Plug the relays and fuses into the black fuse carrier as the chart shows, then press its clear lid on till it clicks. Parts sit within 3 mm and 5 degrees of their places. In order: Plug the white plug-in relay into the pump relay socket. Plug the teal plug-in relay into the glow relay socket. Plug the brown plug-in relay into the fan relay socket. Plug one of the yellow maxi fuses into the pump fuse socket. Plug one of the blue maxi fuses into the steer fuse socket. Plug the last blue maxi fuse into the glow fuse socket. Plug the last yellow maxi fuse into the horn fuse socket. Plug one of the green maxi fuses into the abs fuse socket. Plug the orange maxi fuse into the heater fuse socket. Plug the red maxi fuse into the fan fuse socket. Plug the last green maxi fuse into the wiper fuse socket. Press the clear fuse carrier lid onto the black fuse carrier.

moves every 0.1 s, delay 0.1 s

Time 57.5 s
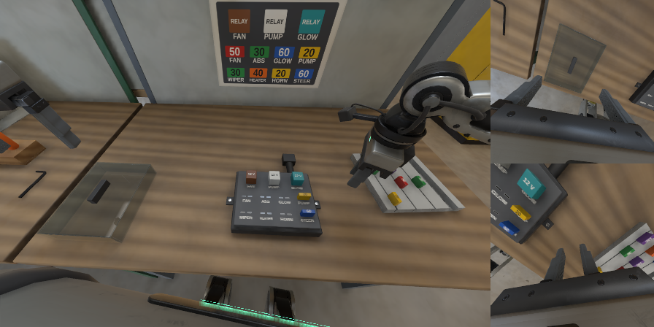C549 R567582309500600500556501583029e619535261 L406551304500600500599500511110e370528250 E509550

R537500522501520499500
R537500522501520500500
R536500521500519500500
R536500521500519500500
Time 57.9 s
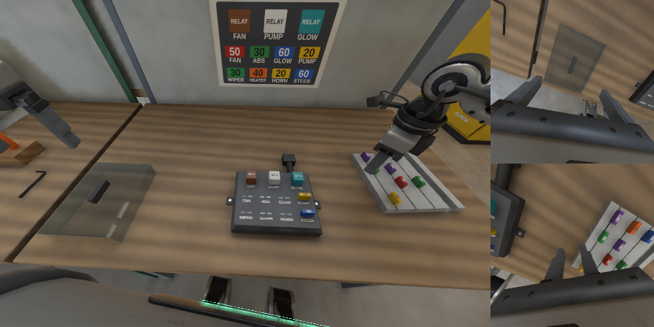C549 R582582318500600500578500563029e621535258 L406551304500600500599500511110e370528250 E509550

R536500522500519499500
R537500522501520499500
R537500522501520499500
R536500521500519500500
